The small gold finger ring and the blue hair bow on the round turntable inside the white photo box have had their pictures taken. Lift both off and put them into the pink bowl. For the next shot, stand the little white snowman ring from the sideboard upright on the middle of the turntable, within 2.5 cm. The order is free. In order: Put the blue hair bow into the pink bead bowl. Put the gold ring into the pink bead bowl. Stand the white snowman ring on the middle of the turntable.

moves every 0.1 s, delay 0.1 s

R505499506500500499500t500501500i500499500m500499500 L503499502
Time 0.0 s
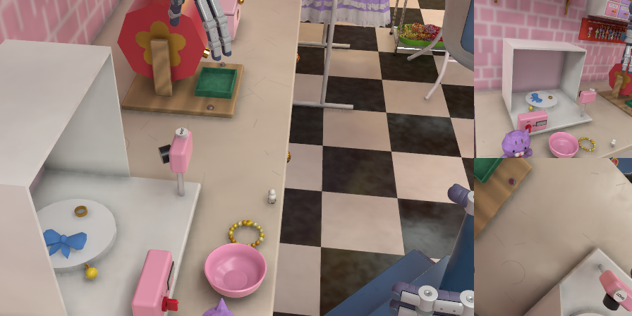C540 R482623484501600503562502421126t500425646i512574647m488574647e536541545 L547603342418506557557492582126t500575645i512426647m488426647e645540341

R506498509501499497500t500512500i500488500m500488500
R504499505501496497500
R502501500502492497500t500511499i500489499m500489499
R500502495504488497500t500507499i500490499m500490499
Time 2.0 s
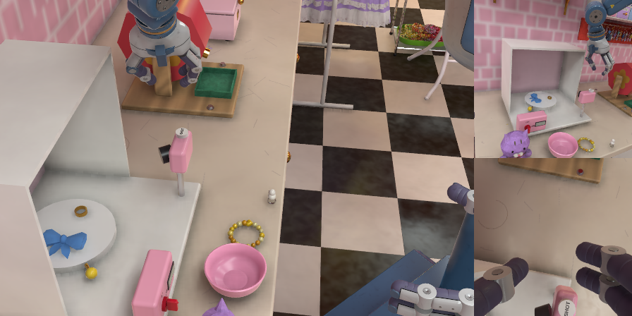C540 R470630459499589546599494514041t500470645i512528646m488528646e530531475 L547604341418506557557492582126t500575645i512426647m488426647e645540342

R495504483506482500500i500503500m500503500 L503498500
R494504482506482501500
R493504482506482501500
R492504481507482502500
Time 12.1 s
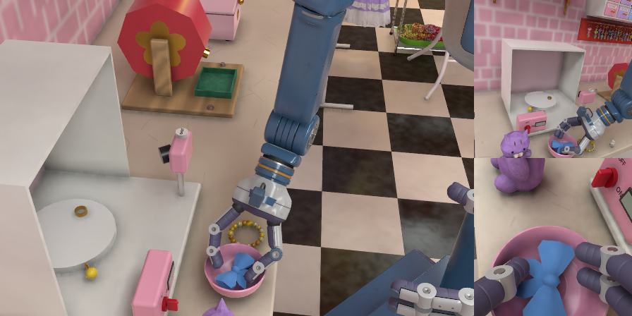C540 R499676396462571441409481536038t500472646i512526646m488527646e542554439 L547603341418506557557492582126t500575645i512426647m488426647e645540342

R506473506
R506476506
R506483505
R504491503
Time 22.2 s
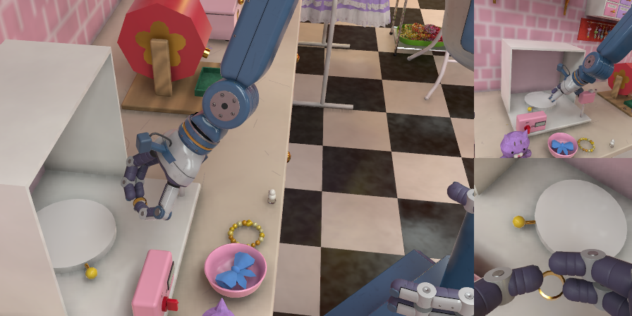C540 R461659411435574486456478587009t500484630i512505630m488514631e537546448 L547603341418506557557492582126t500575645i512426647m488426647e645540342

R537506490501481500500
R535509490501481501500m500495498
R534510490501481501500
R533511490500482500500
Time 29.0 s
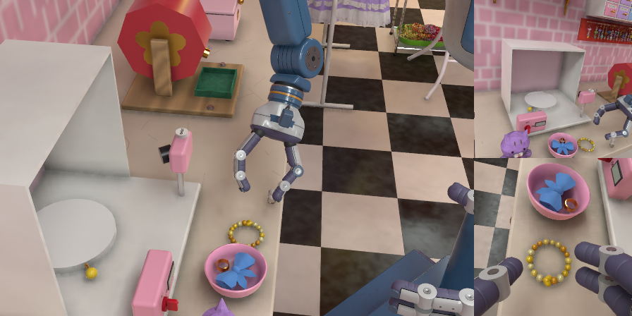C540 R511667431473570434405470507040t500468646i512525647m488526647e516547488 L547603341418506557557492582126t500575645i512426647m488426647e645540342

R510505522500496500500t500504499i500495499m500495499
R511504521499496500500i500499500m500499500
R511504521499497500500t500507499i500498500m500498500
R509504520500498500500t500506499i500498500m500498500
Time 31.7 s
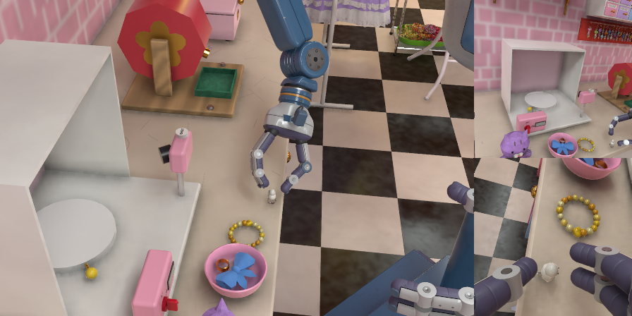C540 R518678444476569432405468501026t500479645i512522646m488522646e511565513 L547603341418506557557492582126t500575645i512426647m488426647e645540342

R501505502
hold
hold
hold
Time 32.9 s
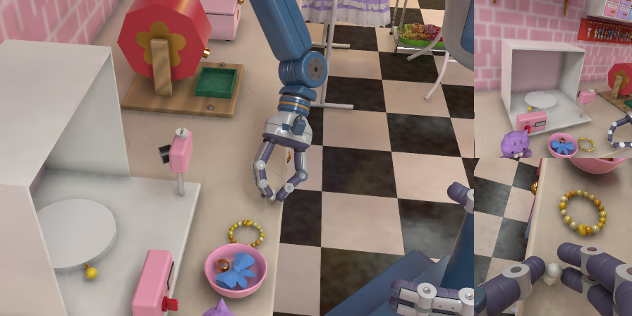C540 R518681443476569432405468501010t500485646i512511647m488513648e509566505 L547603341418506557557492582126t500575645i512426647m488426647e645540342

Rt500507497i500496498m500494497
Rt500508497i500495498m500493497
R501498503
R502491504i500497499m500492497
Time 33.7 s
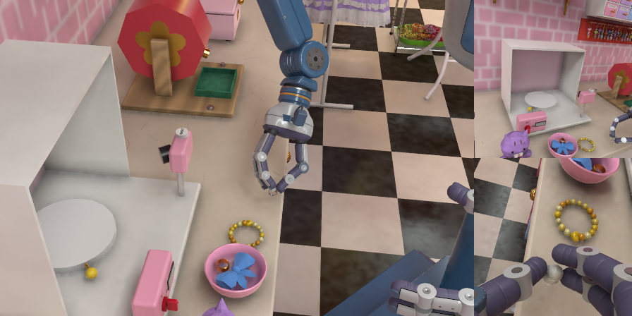C540 R518675443476569432405468501006t500487645i512507645m488513647e511564514 L547603341418506557557492582126t500575645i512426647m488426647e645540342

R501494505t500506498i500499500
Rt500504499i500501501m500494498
hold
R500497504 L503499500
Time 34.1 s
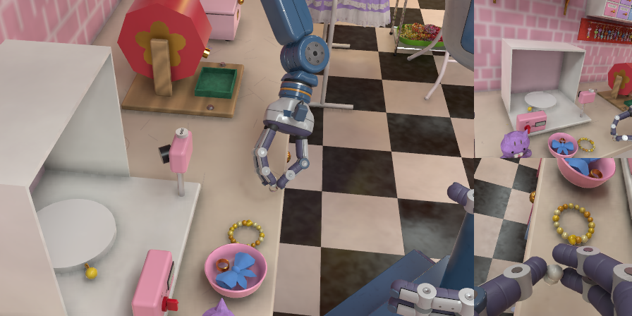C540 R518674443476570432405468501007t500486645i512508645m488513647e512563519 L547603341418506557557492582126t500575645i512426647m488426647e645540342

R496492501500501500500i500499499
R490485495500503500500
R483477488500506500500t500506498i500498499m500493498
R478470481500508500500
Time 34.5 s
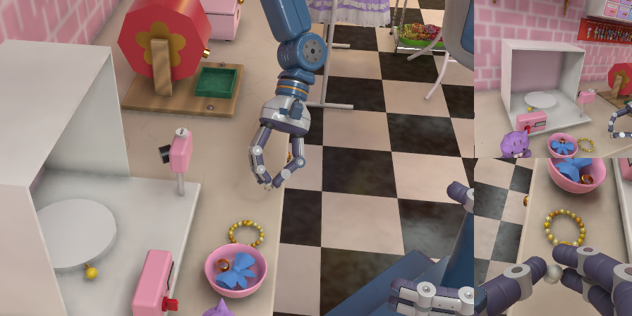C540 R515670440475570433405469503007t500486645i512508645m488513647e513559516 L547603341418506557557492582126t500575645i512426647m488426647e645540342

R474465477500509500500
R471464476500510501500
R468465476500511501500
R466467477500513501500
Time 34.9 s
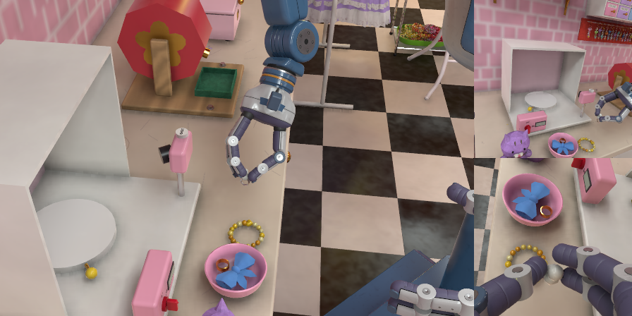C540 R501655428465570438407468517007t500487645i512508645m488513647e522537493 L547604341418506557557492582126t500575645i512426647m488426647e645540342

R463471479500515501500
R460477482500517501500
R458487486500518501500
R457494489499519500500m500492497
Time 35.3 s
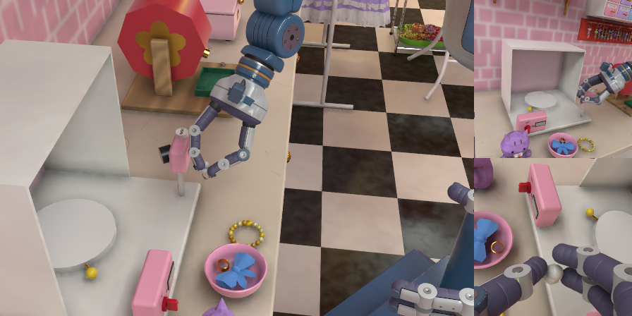C540 R486646421453570447412467535007t500487645i512508645m488513647e532528479 L547603341418506557557492582126t500575645i512426647m488426647e645540342

R455500493499519500500t500506498m500491497
R454504495500519500500t500507497i500497499m500490496
R454509497501519501500
R453512498501519501500
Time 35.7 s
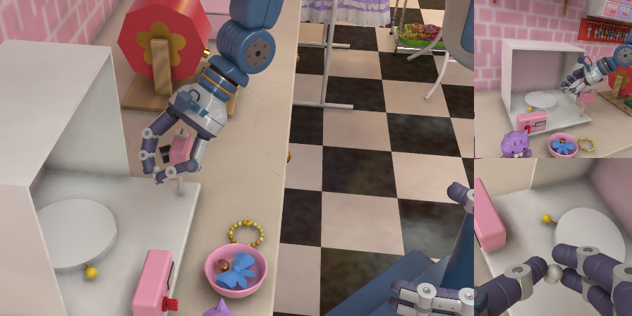C540 R464647417439570463427468560006t500487645i512507645m488513647e533534467 L547603341418506557557492582126t500575645i512426647m488426647e645540342

R453517500501518500500
R453521502501518500500
R456526504500516500500
R458529505500515500500
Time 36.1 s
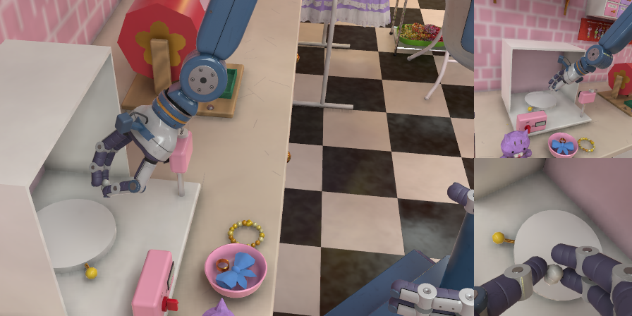C540 R446654416432570478442468575006t500487645i512507645m488513647e528543462 L547603341418506557557492582126t500575645i512426647m488426647e645540342

R465530506500512500500
R473531507501510501500
R486528509501506501500
R497523510
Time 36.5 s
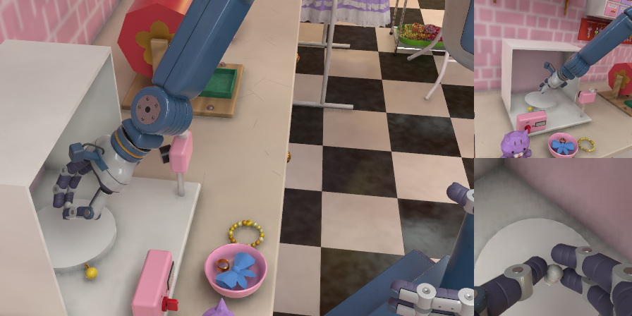C540 R430667416430571489455468583006t500487645i512507645m488513647e521566457 L547604341418506557557492582126t500575645i512426647m488426647e645540342

R504517510500501501500
R507512510
R507506508
R507502508
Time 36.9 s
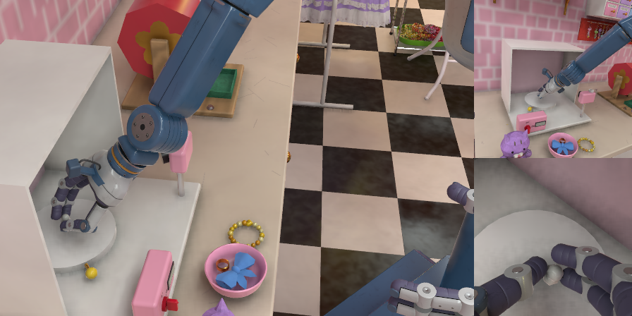C540 R429672417430570490456468584006t500487645i512507645m488513647e520570456 L547603341418506557557492582126t500575645i512426647m488426647e645540342

hold
hold
Rt500506498i500499500m500493498
Rt500502499m500498499
Rt500499500i500501500m500501500
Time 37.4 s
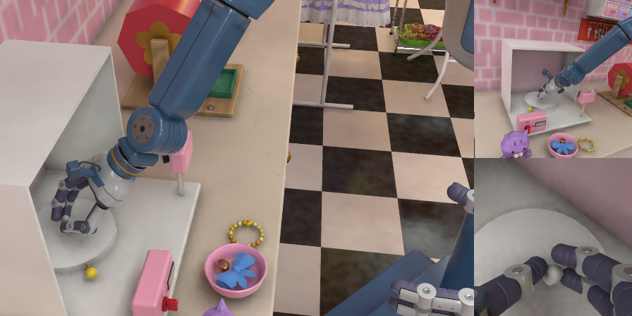C540 R429673417430570490456468584006t500487645i512507645m488513647e520571456 L547603341418506557557492582126t500575645i512426647m488426647e645540342

Rt500497500i500503500m500503500
Rt500495500i500506500m500505500
Rt500488500i500516501m500511499
Rt500491500m500509499
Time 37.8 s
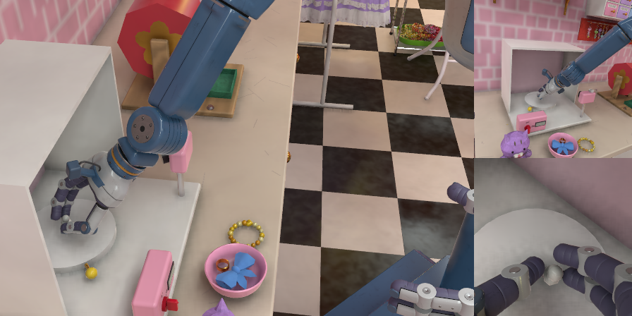C540 R429673417430570490456468584012t500484645i512510645m488516647e520571456 L547603341418506557557492582126t500575645i512426647m488426647e645540342

Rm500506500
Rm500502500
hold
R508498507
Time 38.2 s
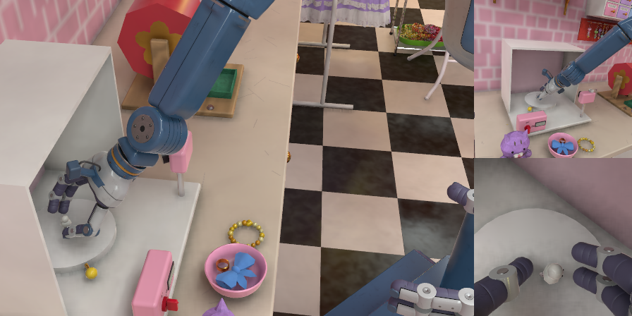C540 R429673417430570490456468584032t500475645i512524646m488524647e520571456 L547603341418506557557492582126t500575645i512426647m488426647e645540342

R512494508
R517489508
R522484507
R526480504
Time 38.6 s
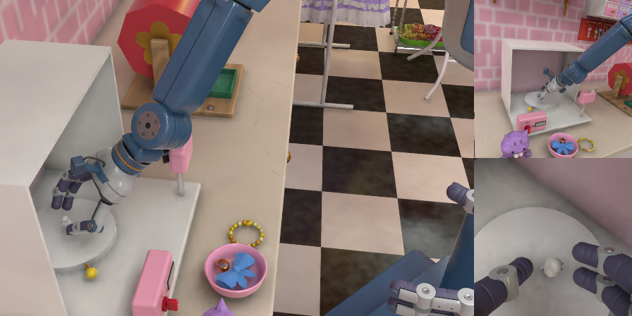C540 R431670417430570490456468584032t500475645i512524646m488524647e521568456 L547603341418506557557492582126t500575645i512426647m488426647e645540342

R531477499
R535474493
R539472490
R540471488
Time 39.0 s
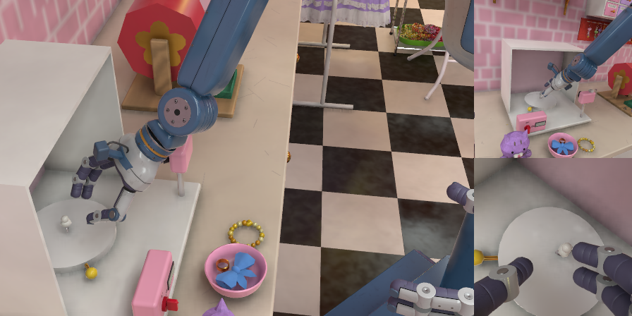C540 R442660414429570490456468584032t500475645i512524646m488524647e527556454 L547603341418506557557492582126t500575645i512426647m488426647e645540342

R537473488
R532477491
R524483494
R516489497
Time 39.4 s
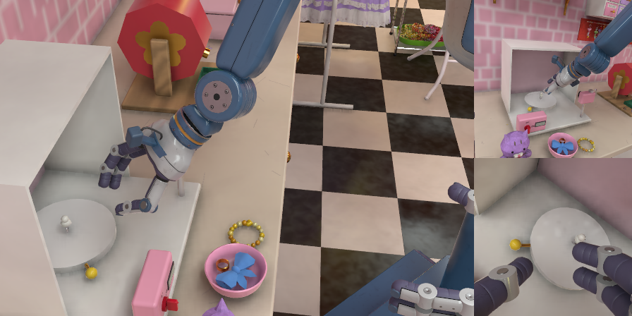C540 R456649407429570490456468584032t500475645i512524646m488524647e541542447 L547603341418506557557492582126t500575645i512426647m488426647e645540342

R510495500
hold
hold
hold
hold
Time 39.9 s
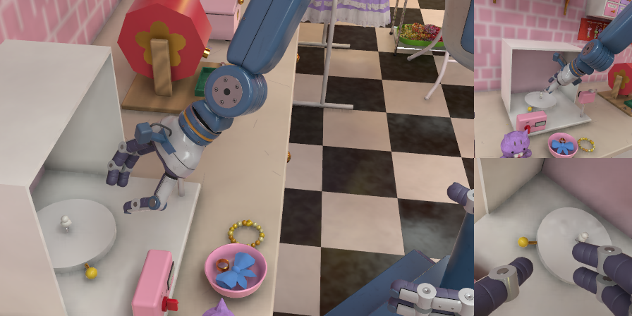C540 R458647406429570490456468584032t500475645i512524646m488524647e543541446 L547603341418506557557492582126t500575645i512426647m488426647e645540342

hold
R503501503
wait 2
R504500503
hold
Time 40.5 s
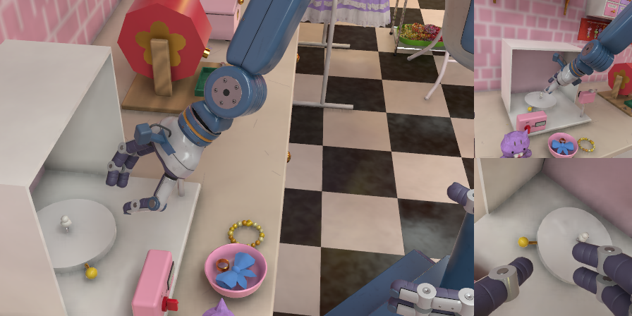C540 R458648406429570490456468584032t500475645i512524646m488524647e543541446 L547603341418506557557492582126t500575645i512426647m488426647e645540342

hold
hold
hold
hold
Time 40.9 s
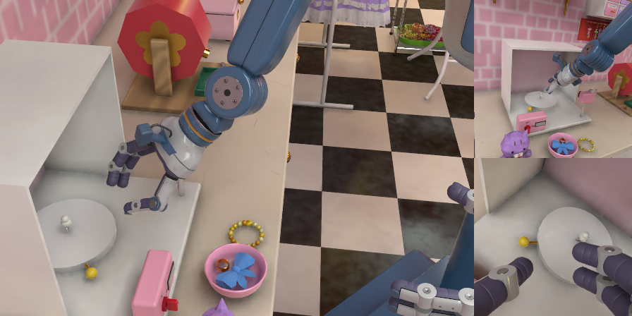C540 R458648406429570490456468584032t500475645i512524646m488524647e543541446 L547603341418506557557492582126t500575645i512426647m488426647e645540342

hold
hold
hold
hold
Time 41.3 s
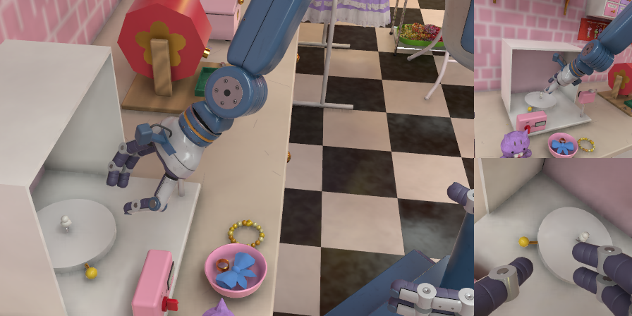C540 R458648406429570490456468584032t500475645i512524646m488524647e543541446 L547603341418506557557492582126t500575645i512426647m488426647e645540342

hold
hold
hold
hold
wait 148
done
